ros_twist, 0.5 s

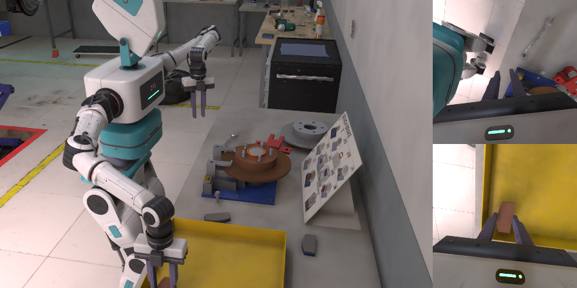R 443 -638 50, -1 -1 -100, 99 10 -1, 43. L 278 159 209, 0 0 -100, 81 58 0, 27. Base. Camera 797 -1351 909, -25 85 -47, 96 28 0

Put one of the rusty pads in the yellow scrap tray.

right_twist: {linear: {x: 0.001, y: -0.001, z: -0.048}, angular: {x: 0.00, y: 0.00, z: 0.00}}
right_gripper: {position: 0.058}
left_twist: {linear: {x: 0.000, y: 0.000, z: 0.000}, angular: {x: 0.00, y: 0.00, z: 0.00}}
left_gripper: {position: 0.027}
cmd_vel: {linear: {x: 0.000, y: 0.000}, angular: {z: 0.000}}
